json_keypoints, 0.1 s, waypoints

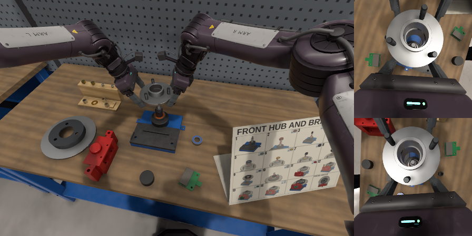R 626 25 197, -1 38 -93, 100 -1 -2, 86. L 626 138 194, 0 -45 -89, -100 -2 1, 86. Base. Head 0 50. Camera 138 2 653, 63 0 -77, 0 -100 0
{"right": {"points": [628.0, -20.0, 308.1, 573.2, 25.7, 198.0, 679.2, 25.0, 196.0]}, "left": {"points": [625.9, 191.3, 301.3, 572.9, 136.8, 194.4, 679.1, 138.4, 193.6]}, "base": [0.0, 0.0, 0.000], "head": [-0.001, 0.879]}

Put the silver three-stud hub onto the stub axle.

{"right": {"points": [626.3, -7.7, 305.3, 574.9, 41.1, 195.4, 678.5, 40.3, 195.4]}, "left": {"points": [625.2, 185.5, 299.1, 572.7, 129.7, 193.2, 676.3, 129.1, 192.8]}, "base": [-0.2, -0.8, 0.000], "head": [0.010, 0.879]}
